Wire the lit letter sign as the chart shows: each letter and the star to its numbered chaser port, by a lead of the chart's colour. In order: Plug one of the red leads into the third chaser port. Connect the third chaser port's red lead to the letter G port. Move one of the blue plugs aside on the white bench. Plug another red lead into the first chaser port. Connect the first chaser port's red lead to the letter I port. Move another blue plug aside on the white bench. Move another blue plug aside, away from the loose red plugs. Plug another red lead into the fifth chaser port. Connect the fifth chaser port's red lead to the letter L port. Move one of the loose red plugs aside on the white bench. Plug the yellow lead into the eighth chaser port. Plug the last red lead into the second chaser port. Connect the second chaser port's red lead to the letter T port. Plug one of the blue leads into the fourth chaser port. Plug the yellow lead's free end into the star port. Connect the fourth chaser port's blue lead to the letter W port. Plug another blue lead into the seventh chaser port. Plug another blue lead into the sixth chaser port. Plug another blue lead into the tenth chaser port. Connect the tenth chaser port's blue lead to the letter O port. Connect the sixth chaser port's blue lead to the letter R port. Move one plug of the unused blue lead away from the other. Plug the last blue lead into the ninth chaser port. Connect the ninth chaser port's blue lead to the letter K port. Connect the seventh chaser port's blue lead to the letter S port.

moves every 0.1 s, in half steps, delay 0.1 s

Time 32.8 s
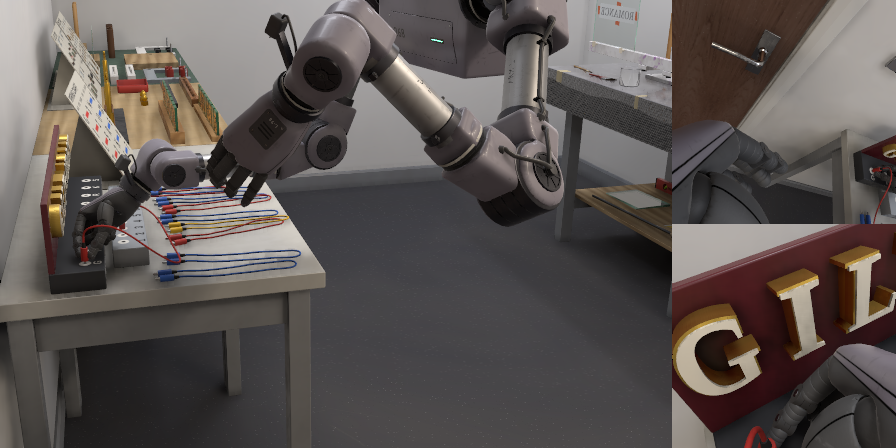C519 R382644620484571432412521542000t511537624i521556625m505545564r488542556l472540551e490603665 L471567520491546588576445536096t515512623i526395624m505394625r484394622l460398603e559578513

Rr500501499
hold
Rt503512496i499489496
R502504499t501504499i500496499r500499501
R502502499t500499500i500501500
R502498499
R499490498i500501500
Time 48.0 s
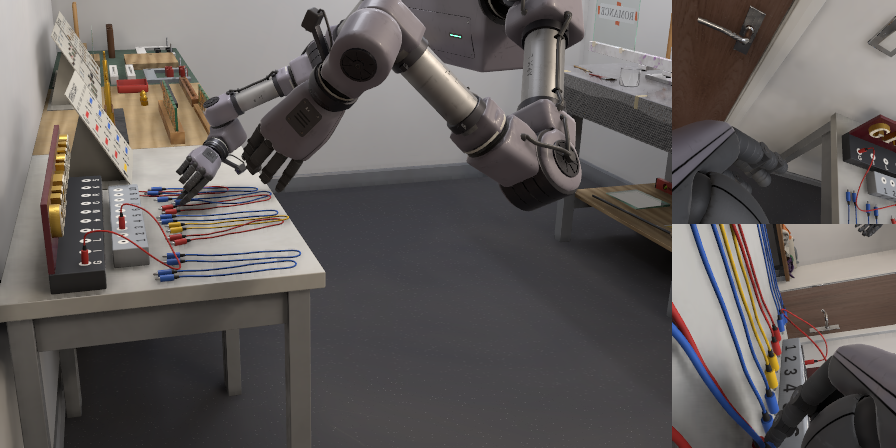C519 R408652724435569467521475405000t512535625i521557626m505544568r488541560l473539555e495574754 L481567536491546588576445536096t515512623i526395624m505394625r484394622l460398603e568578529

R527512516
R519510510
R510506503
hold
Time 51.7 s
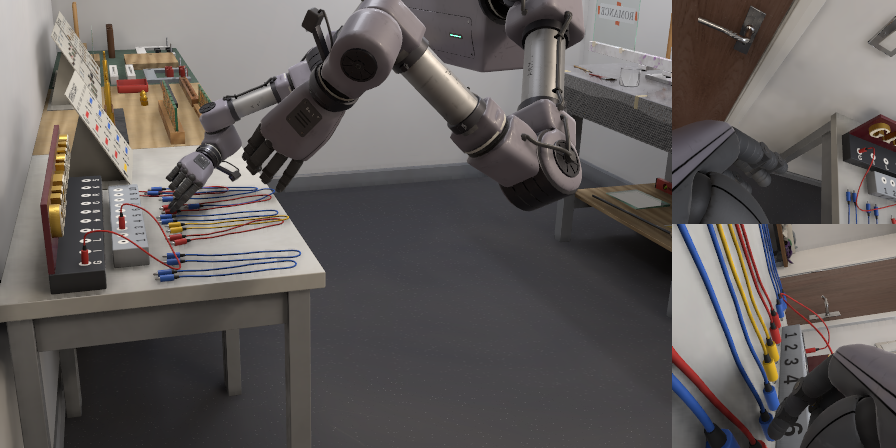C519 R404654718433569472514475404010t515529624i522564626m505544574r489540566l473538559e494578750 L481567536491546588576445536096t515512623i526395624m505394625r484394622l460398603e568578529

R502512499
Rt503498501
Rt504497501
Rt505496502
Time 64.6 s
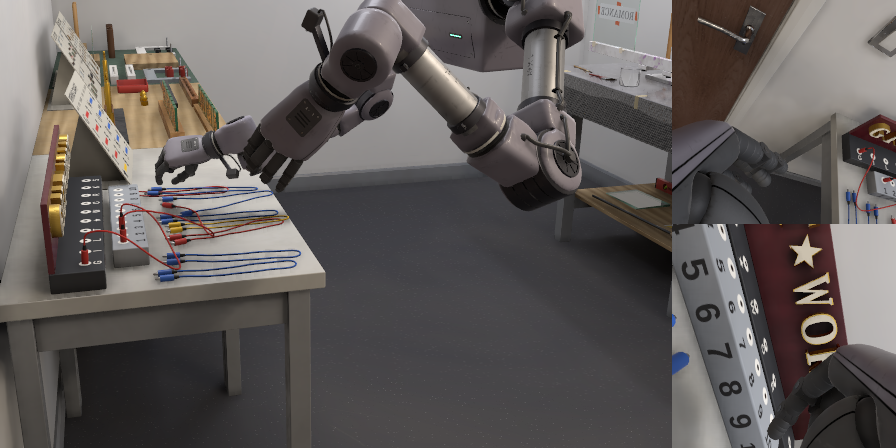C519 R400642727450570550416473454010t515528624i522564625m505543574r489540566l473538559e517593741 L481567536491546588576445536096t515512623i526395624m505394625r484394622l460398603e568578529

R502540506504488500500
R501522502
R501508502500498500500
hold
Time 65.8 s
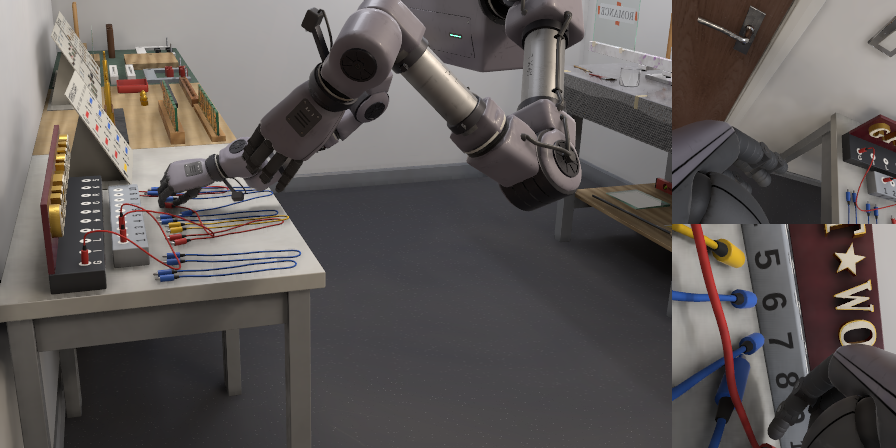C519 R400655728446569548420475446010t514529624i522564625m505543574r489540566l473538559e515594739 L481567536491546588576445536096t515512623i526395624m505394625r484394622l460398603e568578529

Rt503499501
Rt505498501
Rt506498501
Rt506499501i500499500
Rt505503501i500496500
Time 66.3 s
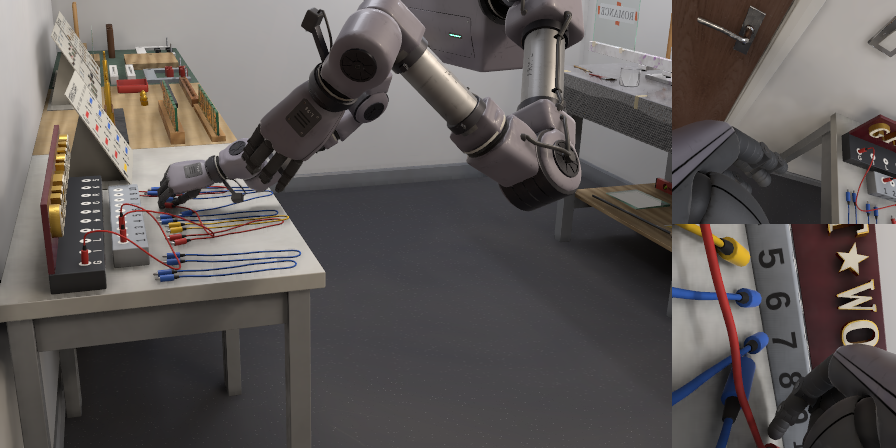C519 R400656728446569548420475446008t511530623i522564625m505543574r489540566l473538559e515594738 L481567536491546588576445536096t515512623i526395624m505394625r484394622l460398603e568578529

Rt504503501
Rt504503501i499495500
Rt504505501i499494500
Rt504505500i499494500
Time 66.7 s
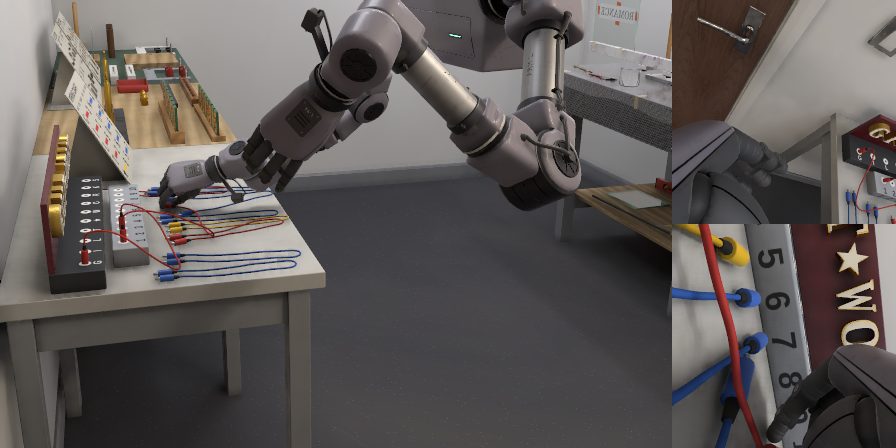C519 R399656728446569548420475446005t511532624i522561626m505543574r489540566l473538559e515594738 L481567536491546588576445536096t515512623i526395624m505394625r484394622l460398603e568578529

Rt504507500i499492499
Rt503503499i499495498
R503506503t503507498i499492497m500501499l500500499
R503498503t503511496i499487495m500500497r500500497l500500497
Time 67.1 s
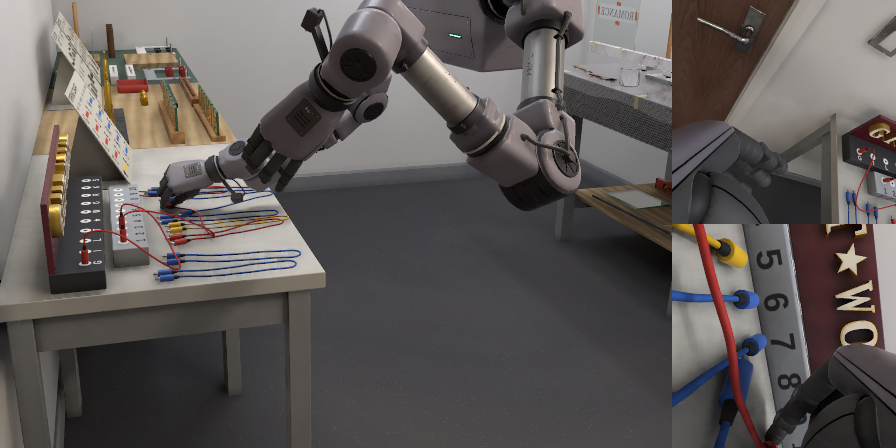C519 R399655727446569548420475446001t512535625i521559627m505543574r489540566l473538559e515594739 L481567536491546588576445536096t515512623i526395624m505394625r484394622l460398603e568578529

R503488503t503512496i499485494m500500497
R503472501t502509497i499487495m500500497r500500497l500500498
R498464501t502506498i499492497m500500497r500500497l500500498
R500476500t502506499i499494498m500500497l500500498
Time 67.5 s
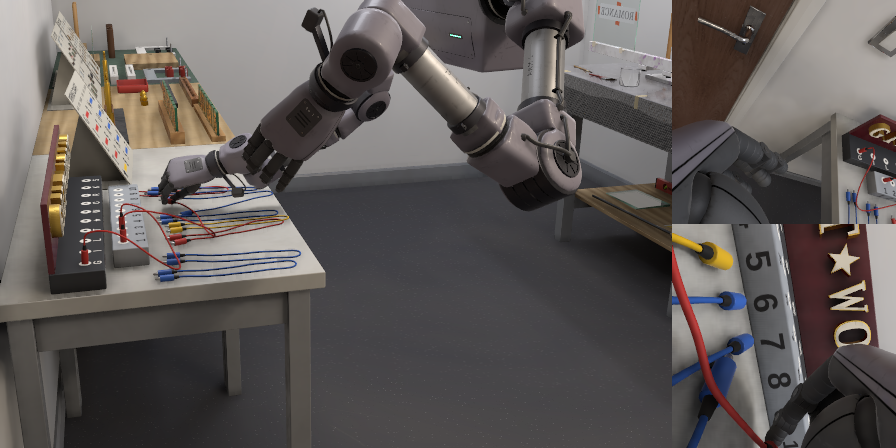C519 R400652728446570548420475446000t512536624i521557626m505543570r489540562l473538556e516594740 L481567536491546588576445536096t515512623i526395624m505394625r484394622l460398603e568578529

Rm500500497r500501498l500501498
Rm500501498
Rr500501499
R499498498
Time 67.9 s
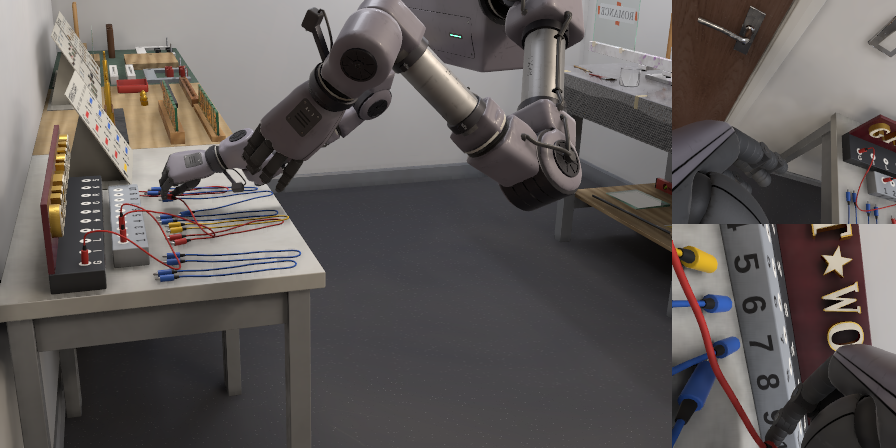C519 R400650728446569548420475446000t513536625i521558626m505544567r488541560l473539554e517593741 L481567536491546588576445536096t515512623i526395624m505394625r484394622l460398603e568578529

R504490488490504497500t501505498i499494498
R512482474483510494500m500500501r500500501
R518474461473514491500i500495498l500500501
R523468451468518488500
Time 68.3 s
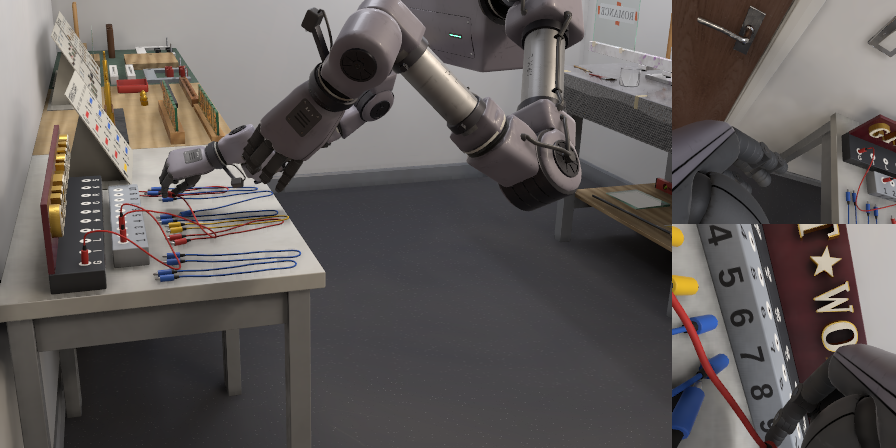C519 R401647724450575544417473452001t512535624i521557626m505544567r488541560l473539554e518594740 L481567536491546588576445536096t515512623i526395624m505394625r484394622l460398603e568578529

R527462441461522487500
R531460433457524486500
R531458429453524483500
R529460428453524483500
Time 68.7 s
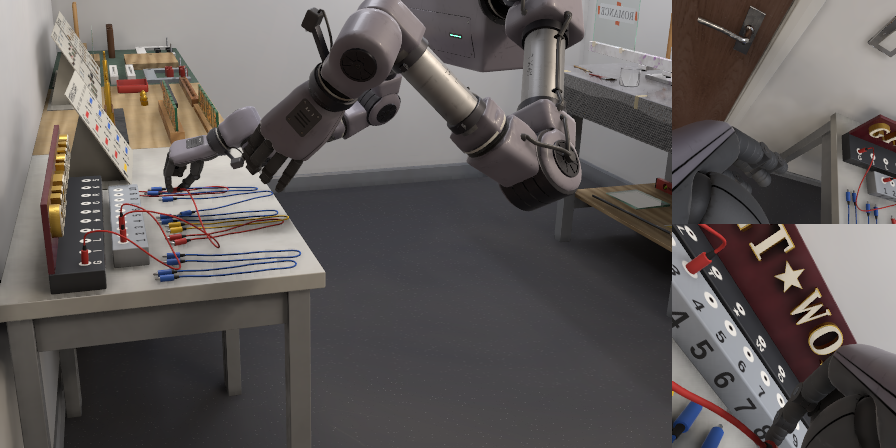C519 R408640711464589526408470474001t513536624i521558626m505544568r488541560l473539555e521596738 L481567536491546588576445536096t515512623i526395624m505394625r484394622l460398603e568578529

R527460424451526484500
R527466422453526483500
R524470421456524484500
R523472419454524485500
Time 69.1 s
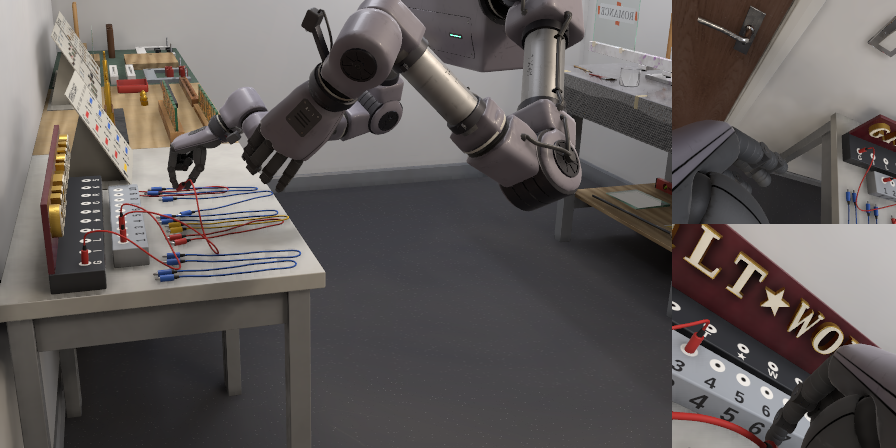C519 R414633694477597499403477500001t512536624i521558626m505544568r488541560l473539555e522599731 L481567536491546588576445536096t515512623i526395624m505394625r484394622l460398603e568578529

R521478413454524485500
R518484410456522484500
R512488406458520485500
R507492404458520485500
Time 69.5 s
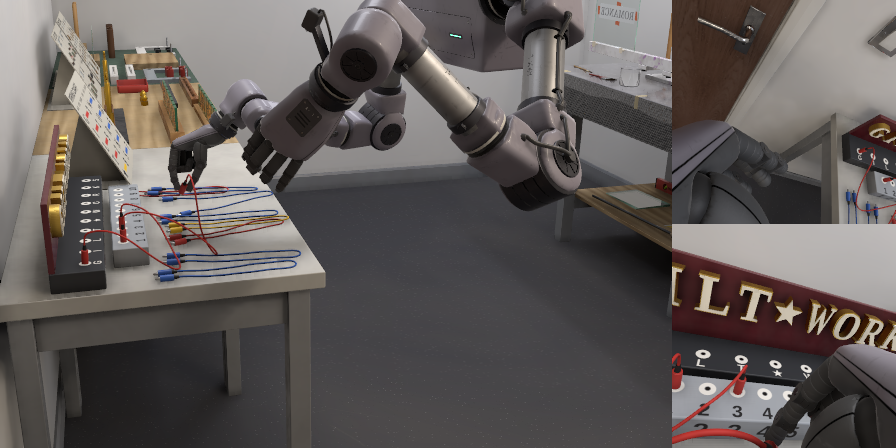C519 R419628675485594471403491522001t512536624i521558626m505544568r488541560l473539555e523605716 L481567536491546588576445536096t515512623i526395624m505394625r484394622l460398603e568578529

R498498403460522485500
R484498404461520487500
R462498408464518488500
R441494415469516490500
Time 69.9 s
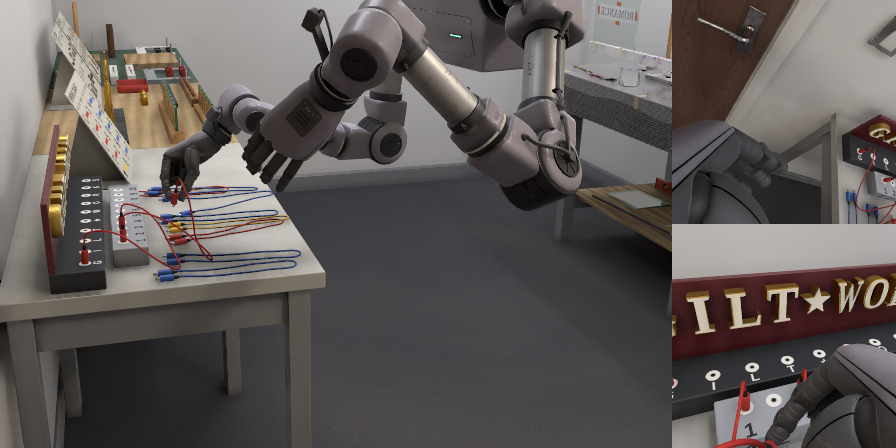C519 R417627653488584447407510537001t512536624i521558626m505544568r488541560l473539555e522608696 L481567536491546588576445536096t515512623i526395624m505394625r484394622l460398603e568578529

R419492436476512492500
R403492457483508495500
R392498474490506497500
R395506481496504500500t501507498i500493498r500500499l500500499
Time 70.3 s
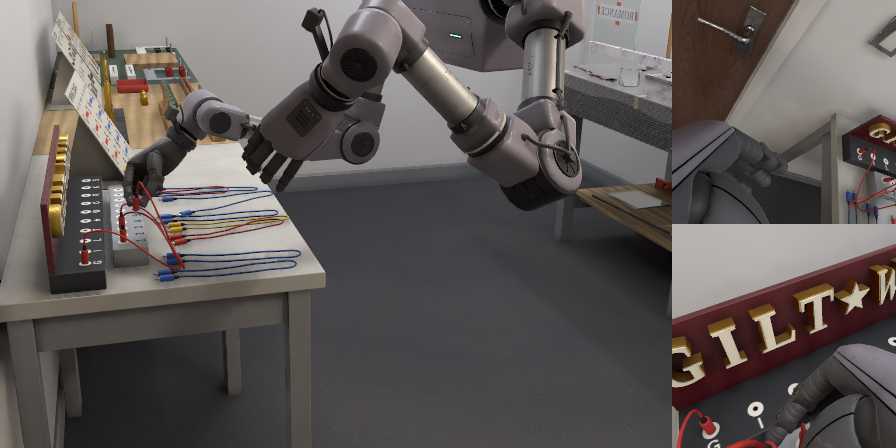C519 R400625640487575435411521541001t512536624i521558626m505544568r488541560l473539555e507605685 L481567536491546588576445536096t515512623i526395624m505394625r484394622l460398603e568578529

R406520483498502501500i500492498m500500499
R422536484498502501500t501508498m500500498r500501498l500501498
R443550485
R465552487500502500500m500500498
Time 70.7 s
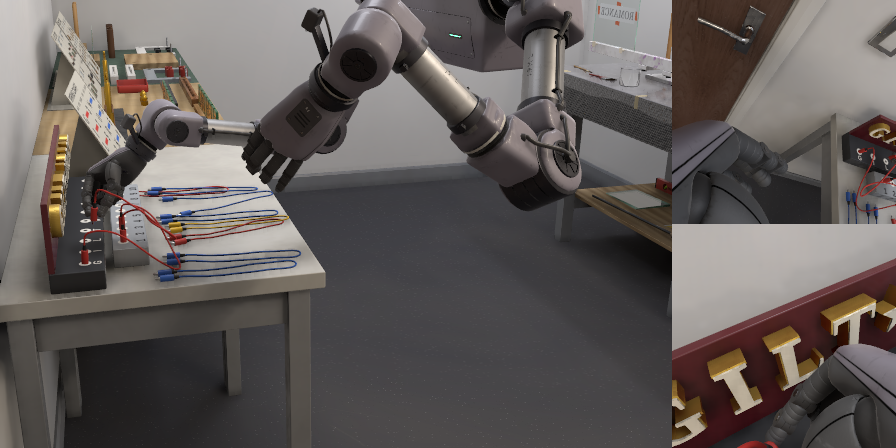C519 R381631636487573433412523542000t511536624i521558626m505544566r488542559l472539553e490598680 L481567536491546588576445536096t515512623i526395624m505394625r484394622l460398603e568578529

R484550491i499492497r500500499
R492540495
R497524497t502506499
Rt503504499i500495498m500500501r500500501
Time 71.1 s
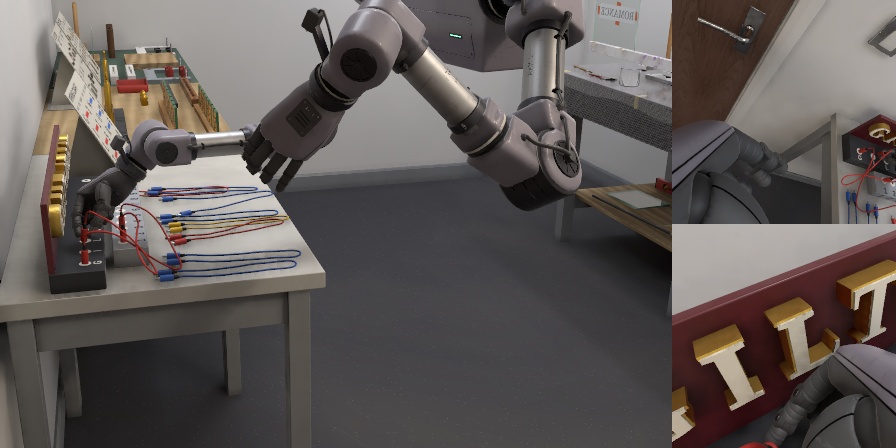C519 R378640634487573433412523542000t511536624i521557626m505544565r488542558l472540553e485595677 L481567536491546588576445536096t515512623i526395624m505394625r484394622l460398603e568578529

Rm500500502l500499501
Rt502505499r500499502
Rm500500502l500499501
hold
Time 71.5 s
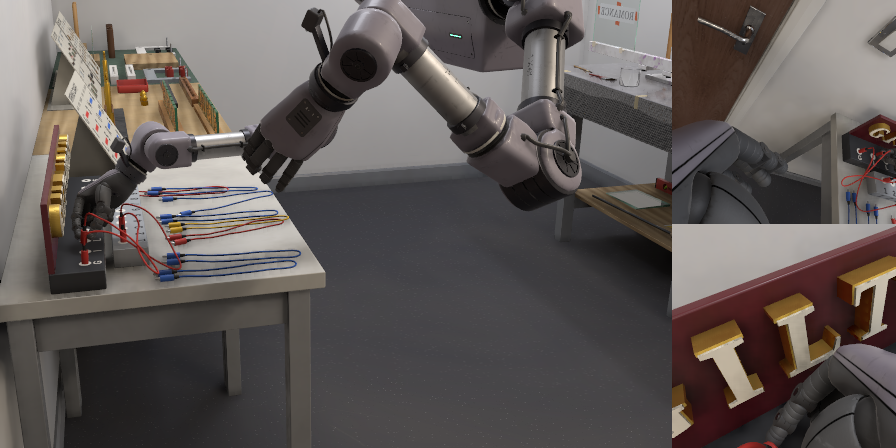C519 R378640634487573433412523542001t512535624i521558626m505544566r488542559l473539553e485595677 L481567536491546588576445536096t515512623i526395624m505394625r484394622l460398603e568578529

hold
hold
R496506501495502481500t502506498i500494498l500500501
R492510503489502466500t502508498i500493498m500500499l500501500
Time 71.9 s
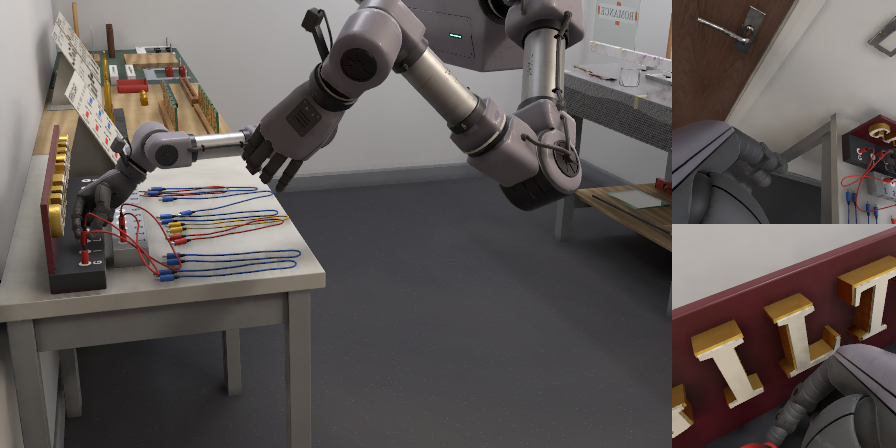C519 R378640634487573433413524542000t512535624i521557626m505544568r488541560l473538554e485595677 L481567536491546588576445536096t515512623i526395624m505394625r484394622l460398603e568578529

R491506503492500473500t502509497i500491497m500500498r500501499l500501499
R497508503t502510497i499490496m500500497r500501498l500501498
R504510500499500496500t502508498i500491497r500501498l500501498
R502508499t502507498i499492497r500501498
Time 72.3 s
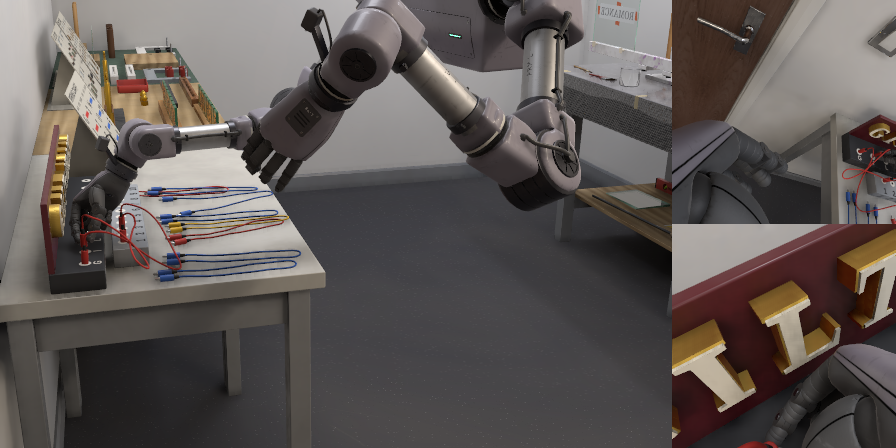C519 R377642634499571430418539541000t511536624i521557626m505544565r488542558l472540553e478591677 L481567536491546588576445536096t515512623i526395624m505394625r484394622l460398603e568578529

R498508501500500500500
R502510499
R504510500t502509498
R504512500t502511497i499491497m500500499
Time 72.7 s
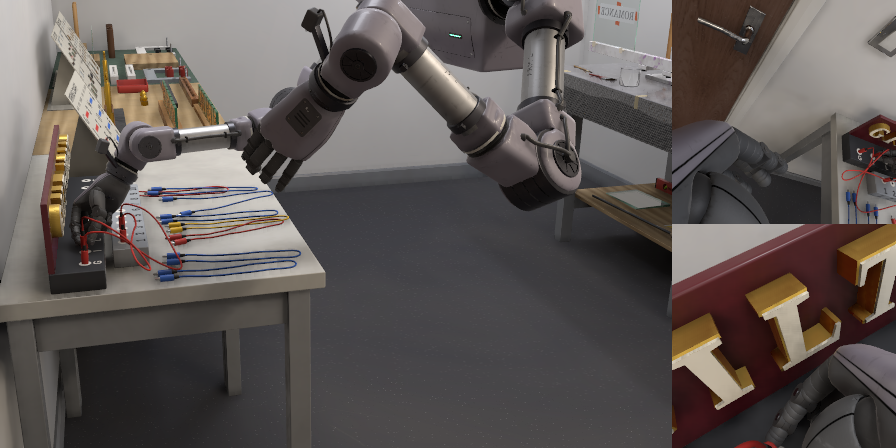C519 R377643634499571429418540541000t511536624i521557625m505544564r488543557l472540552e478590677 L481567536491546588576445536096t515512623i526395624m505394625r484394622l460398603e568578529

Rt502512496i499490496m500501499l500500499
R504508500t503514496i499488496r500500499
Rt504515495i499487495m500500499
Rt505517494i499486494
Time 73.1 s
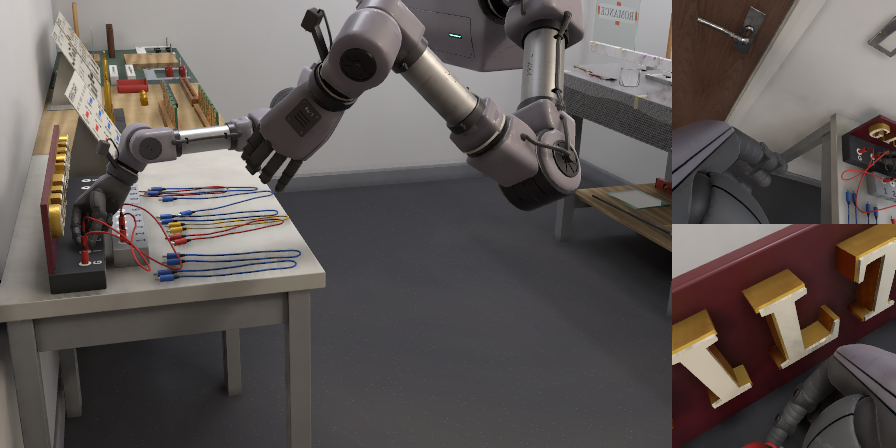C519 R377644634498571429418539541000t510536624i521556625m505545563r488543556l472540551e478591677 L481567536491546588576445536096t515512623i526395624m505394625r484394622l460398603e568578529

Rt503513496i499489496
Rt501504499i500497499
R502504499t500499500i500501500m500500501
R500498500
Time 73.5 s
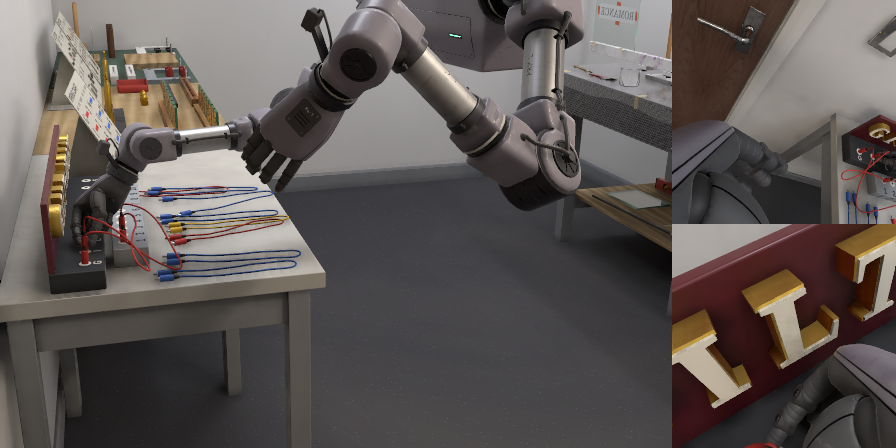C519 R377644634498571429418539541000t510536624i521556625m505545563r488543556l472540551e479591677 L481567536491546588576445536096t515512623i526395624m505394625r484394622l460398603e568578529

R500490500501500504500t500499500i500501500
R503476497505500519500i500501500
R508470493511500534500t500497500i500503500
R508480493508500527500t501497500
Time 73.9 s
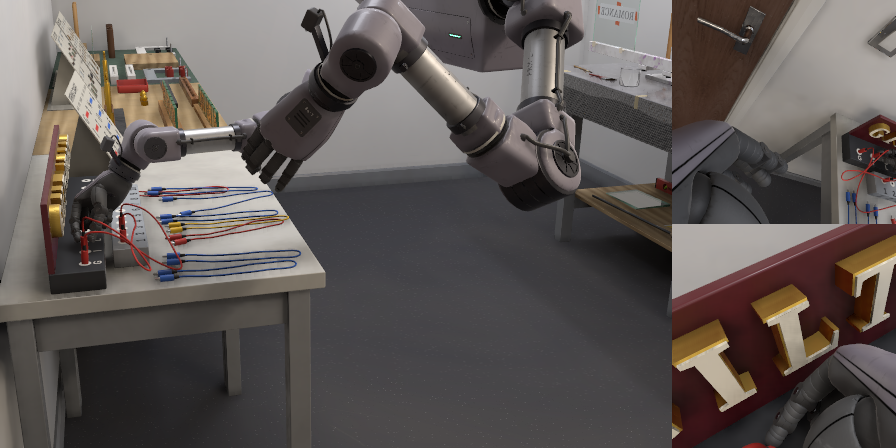C519 R377642634495572430416534542002t510534624i521558625m505545564r488543556l472540551e481592677 L481567536491546588576445536096t515512623i526395624m505394625r484394622l460398603e568578529

Rt501498500
Rm500500501r500500501l500500501
Rt502500500m500499505r500499505l500499504
Rt505503500i500498500m500499510r500497510l501497508
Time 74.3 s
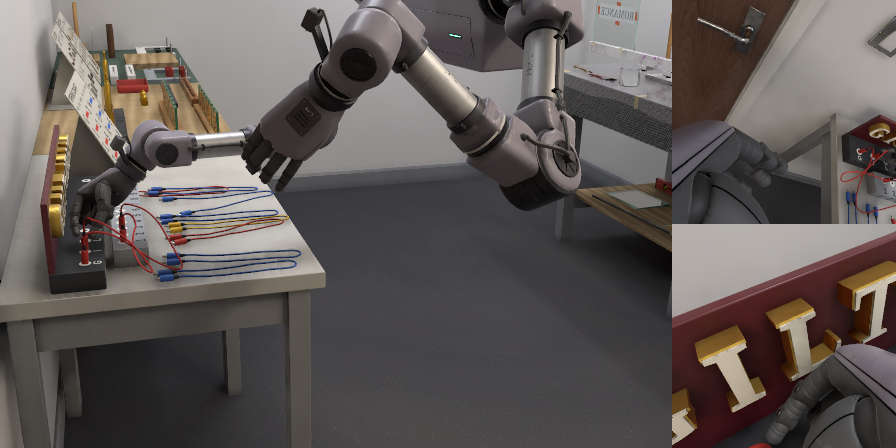C519 R377639634486573433412522543006t511532624i522560626m505545564r488543556l472540552e486595677 L481567536491546588576445536096t515512623i526395624m505394625r484394622l460398603e568578529

Rt504502500i500499500
R499500503t503510498i499491497m500500504r500499504l500499503
Rt501501500i500499500m500500502r500500501l500500501
Rt500501500i500499500m500500501
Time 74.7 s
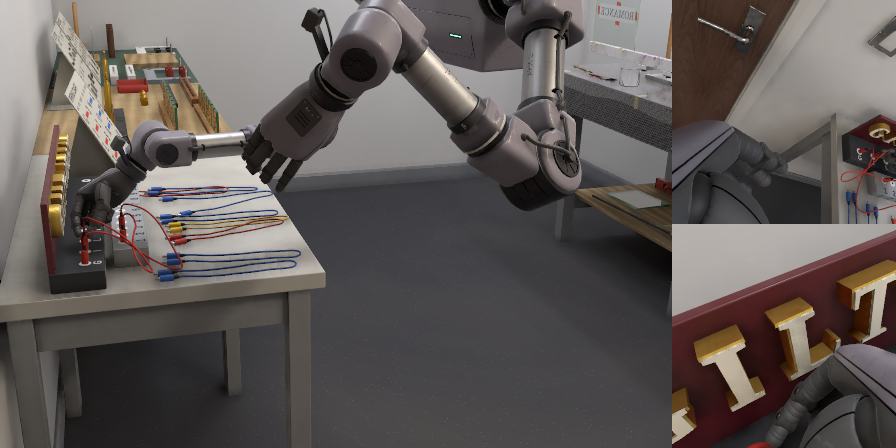C519 R377639634486573433412523543000t515536624i521557625m505544573r489540565l473537559e486595677 L481567536491546588576445536096t515512623i526395624m505394625r484394622l460398603e568578529

R502506499t501511496i499489496m500500498r500500499l500501499
R504512499t502523490i498478489m500500497r500500497l500500497
R506516500t503523490i498478489m500500497
R509522501t503520491i498481490m500500497r500500497l500500498
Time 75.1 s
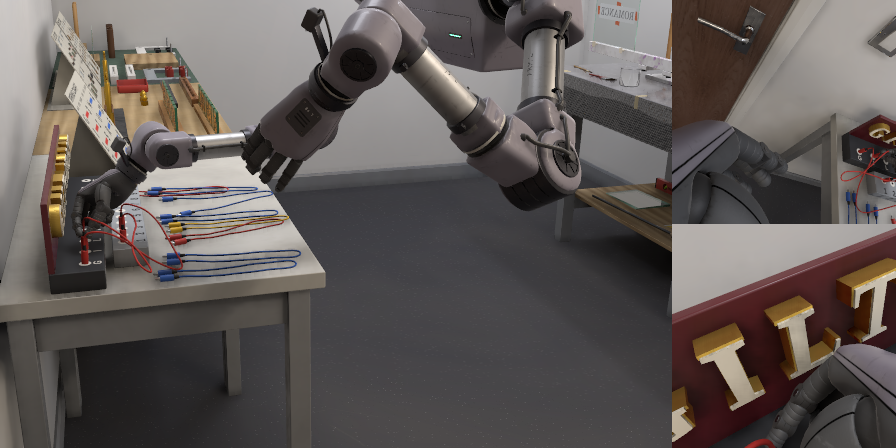C519 R377640634486573433412522543000t514539623i521553624m505543572r489540564l473538557e486595677 L481567536491546588576445536096t515512623i526395624m505394625r484394622l460398603e568578529

R511526502502500499500t504519492i499482491m500500497r500500497l500500498
R511530502t504517493i499484492m500500497l500500498
R511530502t503516494i499485493m500500497r500500497l500500498
R511528502t503515495i499486494m500500497l500501498
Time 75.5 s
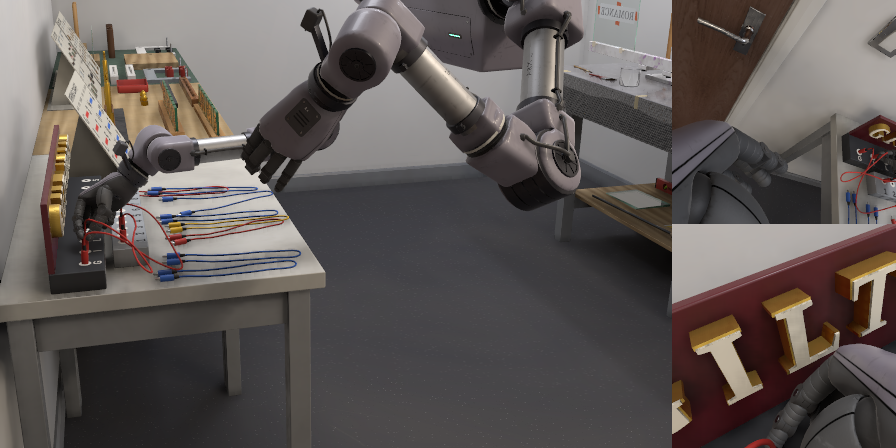C519 R378641634485572433412521543000t514539623i521553624m505544568r489540560l473537555e487596677 L481567536491546588576445536096t515512623i526395624m505394625r484394622l460398603e568578529

R511528502i499487494m500500497r500501497l500501498
Rt502515495m500500497
Rt501514495i499488495m500501498l500501499
R514528503i499489495m500501498r500501499l500501499
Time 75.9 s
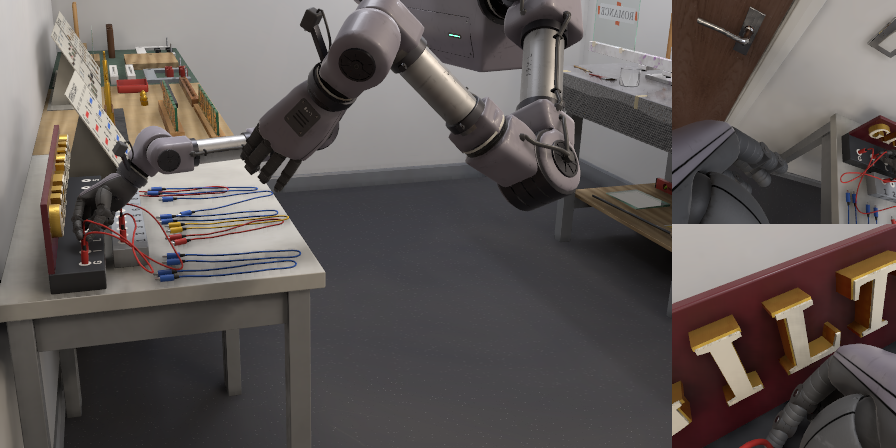C519 R377641634484572432412521543000t515538623i521553624m505544564r488541557l473538552e487596677 L481567536491546588576445536096t515512623i526395624m505394625r484394622l460398603e568578529

R514526503m500501499
R509514501t501509497i500494497m500500502r500500502l500500501
R503500501t500499500i500504500m500498507r500499505l500499505
R504492511504498499500t500492501i501510502m500499507r500497507l500498507
R506484523506494504500t500490501i501510502m500500506r500499507
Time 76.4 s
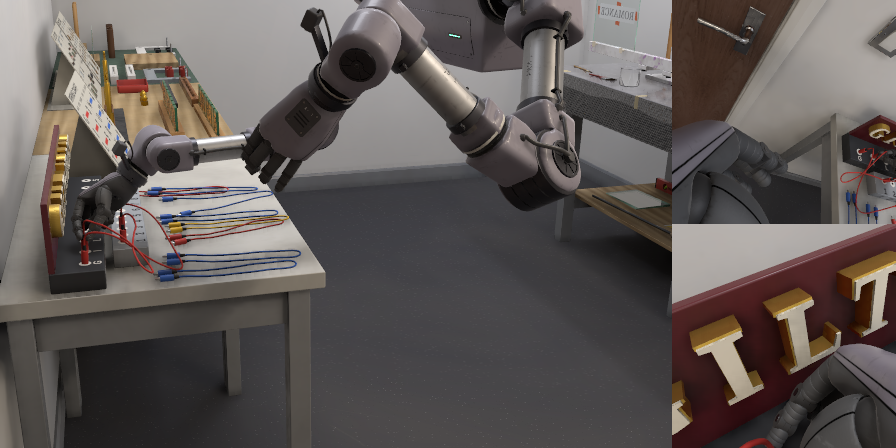C519 R378641634485573433412522543000t515538623i521555624m505544566r488541559l473539553e486595677 L481567536491546588576445536096t515512623i526395624m505394625r484394622l460398603e568578529

R507474525510486511500t500492501m500500505r500500505l500500503
R505470519516478520500t500497500m500500504
R503470514520470527500l500500501
R502474510524466530500
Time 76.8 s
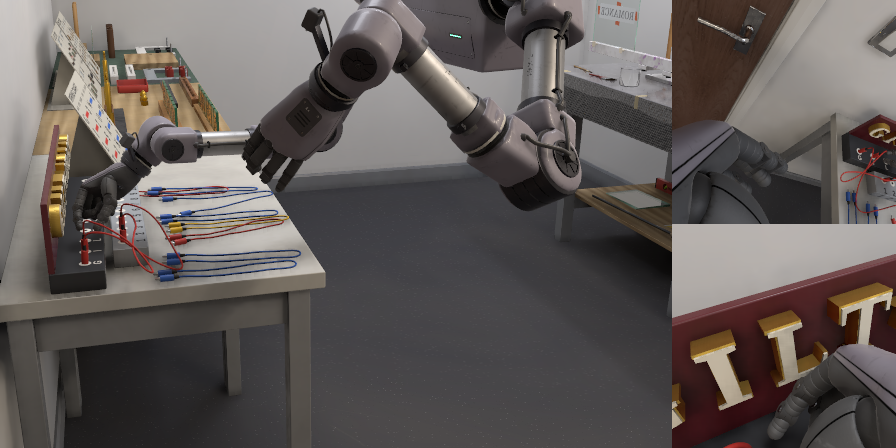C519 R379636638486577437407512536010t515528624i522565626m505543574r489540566l473538559e488598681 L481567536491546588576445536096t515512623i526395624m505394625r484394622l460398603e568578529

R504478516526464531500
R506482523526464531500
R508490529524466530500
R508492527522470526500
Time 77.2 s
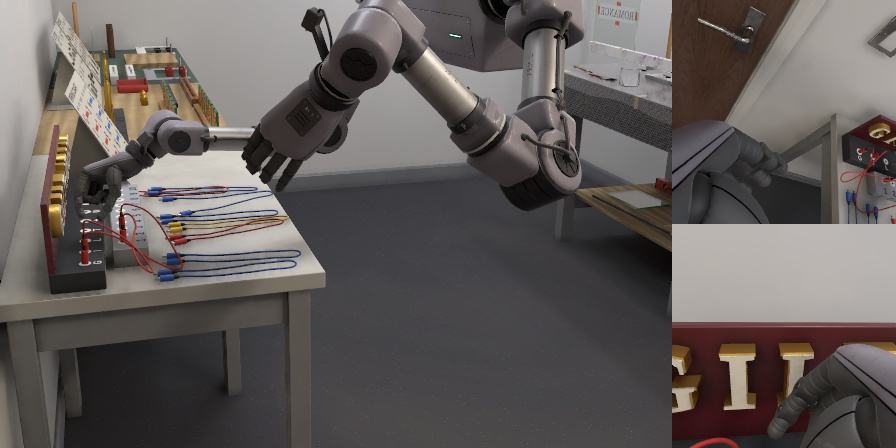C519 R380632642483584448402486511010t515529624i522565626m505543574r489540566l473538560e491600686 L481567536491546588576445536096t515512623i526395624m505394625r484394622l460398603e568578529

R507496525519474523500
R506496521515478518500
R504498516509486512500
hold
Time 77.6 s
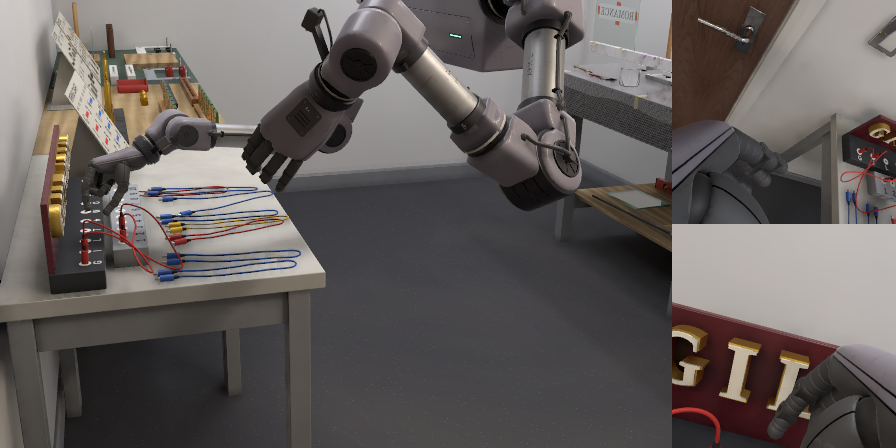C519 R381631648477587457405470488010t515529624i522565626m505543574r489540566l473538560e493601694 L481567536491546588576445536096t515512623i526395624m505394625r484394622l460398603e568578529

hold
hold
B500499499
B502492490
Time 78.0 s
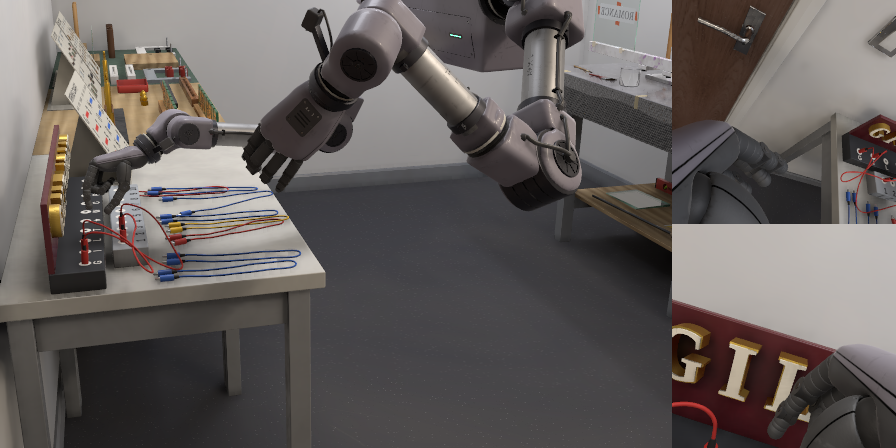C519 R381631648476587457406468486010t515529624i522565626m505543574r489540566l473538560e493601695 L481567536491546588576445536096t515512623i526395624m505394625r484394622l460398603e568578529

B505480474
B507466456
B509455442
B510449435
